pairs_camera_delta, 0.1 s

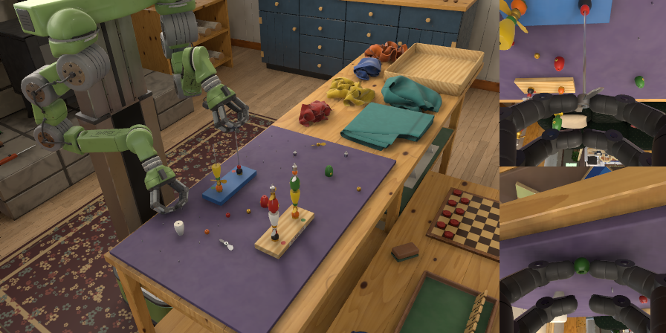R -232 139 1337, 45 89 2, 77 -40 49, 11, tips 19 -14 131, 18 13 131, -18 13 131, -18 -13 131. L -32 -122 1348, 54 84 8, 64 -47 61, 8, tips 19 12 131, 18 -12 131, -18 -7 130, -18 7 130. Base. Camera 1679, -7 -82 -57

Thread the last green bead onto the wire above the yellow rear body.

R: position x=-1 y=+2 z=+1 rotation rx=+0.0 ry=-0.1 rz=+0.1 grip=+2 thumb thumb_x=+0 thumb_y=-2 thumb_z=+0 index index_x=+0 index_y=-1 index_z=+0 middle middle_x=+0 middle_y=-5 middle_z=+0 ring ring_x=+0 ring_y=+5 ring_z=+0 | L: position x=+0 y=+3 z=+1 rotation rx=+0.1 ry=+0.0 rz=+0.0 grip=+1 thumb thumb_x=+0 thumb_y=+1 thumb_z=+0 index index_x=+0 index_y=-1 index_z=+0 middle middle_x=+0 middle_y=-1 middle_z=+0 ring ring_x=+0 ring_y=+1 ring_z=+0 | base forward=+0 left=+0 turn_left=+0.0
